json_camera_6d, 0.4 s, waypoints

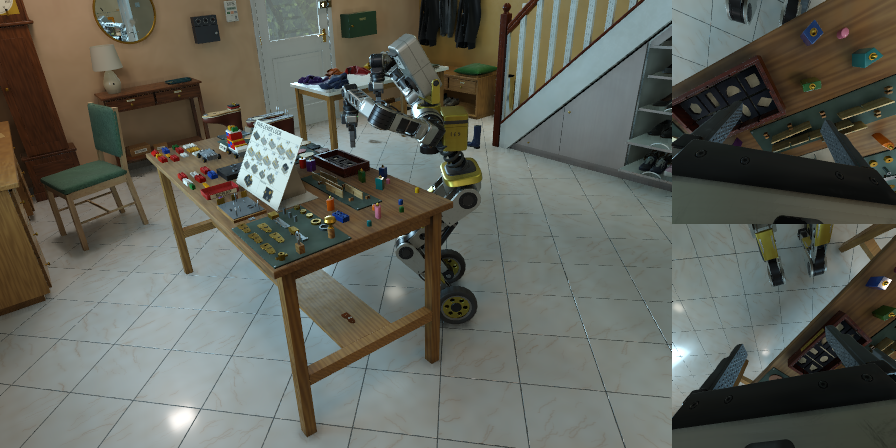R 202 -549 2294, 8 89 45, -7 46 -89, 110. L 76 -364 2124, 8 89 45, -7 46 -89, 110. Base. Camera 1609, -8 -89 -45
{"right": {"position": [0.202, -0.549, 2.294], "rotation": [0.994, -0.040, -0.105, -0.075, 0.456, -0.887], "gripper": 0.110}, "left": {"position": [0.076, -0.364, 2.124], "rotation": [0.994, -0.039, -0.103, -0.074, 0.457, -0.886], "gripper": 0.110}, "base": [0.000, 0.000, 0.000]}

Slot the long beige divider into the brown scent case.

{"right": {"position": [0.202, -0.549, 2.294], "rotation": [0.994, -0.040, -0.104, -0.075, 0.455, -0.887], "gripper": 0.110}, "left": {"position": [0.076, -0.363, 2.125], "rotation": [0.994, -0.040, -0.103, -0.074, 0.456, -0.887], "gripper": 0.110}, "base": [0.019, 0.002, 0.233]}
